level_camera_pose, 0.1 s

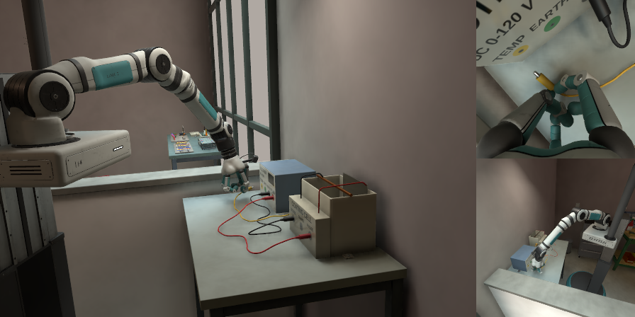R -2 431 1414, 29 96 -3, -94 28 -21, 39, tips 0 28 100, 8 -3 134, 16 22 108, -16 22 108, -8 -2 134. Base. Camera 464, -1 20 98, 100 5 0
R500608603529596497406528479039t500500500i500500500m500500500r500500500l500500500 B500500500

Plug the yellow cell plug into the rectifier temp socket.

R503608604529596497406528479039i493501495l506500496
